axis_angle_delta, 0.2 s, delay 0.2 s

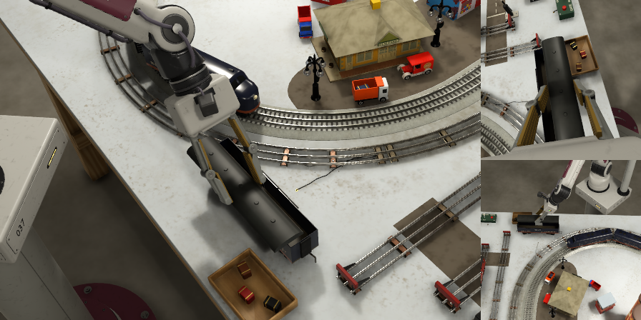R 586 -6 122, 38 -39 -84, -71 -71 0, 55. Camera 795 -628 983, -19 60 -77, 98 17 -11

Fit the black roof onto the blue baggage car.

position: 0.7 0.7 -0.1; rotation: 0.36 -0.76 0.54 0.2; gripper: 4.5
